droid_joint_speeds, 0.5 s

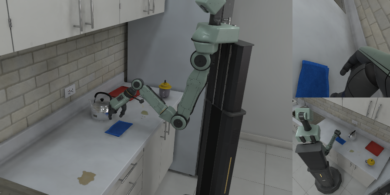R joints 44 8 121 19 -91 -54, 487 -302 1000, 6 -34 -94, 98 18 0, 33, tips 20 20 149, 20 92 150, 8 53 89, -13 48 80. Torso joints 721. Base. Camera 938 1305 1832, -35 -85 -39, -93 36 4

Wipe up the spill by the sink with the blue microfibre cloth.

[-0.08, -0.06, -0.03, 0.01, 0.08, -0.03, 0.71, 0.000, 0.000, 0.000, 0.000, 0.000, 0.000, 0.000, 0.000, 0.000, 0.000, 0.000, 0.000, 0.000, 0.000, 0.000, 0.000]
